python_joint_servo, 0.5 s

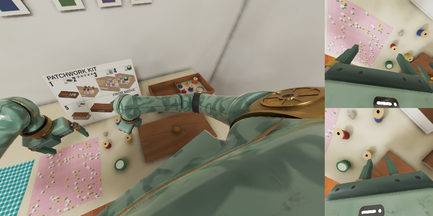R joints 47 23 -63 115 84 -126 83, 401 -59 98, 19 9 -98, 55 -84 3, 38. L joints 58 34 -54 107 116 -140 112, 452 175 158, 0 0 -100, 0 -100 0, 110. Torso joints 345. Base. Head -36 54. Camera 122 -43 591, 47 -34 -81, -59 -81 0
right.servo_j([0.818, 0.399, -1.101, 2.009, 1.465, -2.193, 1.441])
right.gripper.move(0.038)
left.servo_j([1.008, 0.590, -0.942, 1.866, 2.021, -2.445, 1.958])
left.gripper.move(0.110)
torso.move(0.345)
base.move(0.000, 0.000, 0.000)
head.move(-0.627, 0.951)

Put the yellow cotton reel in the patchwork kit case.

right.servo_j([0.862, 0.277, -1.152, 1.920, 1.508, -2.208, 1.412])
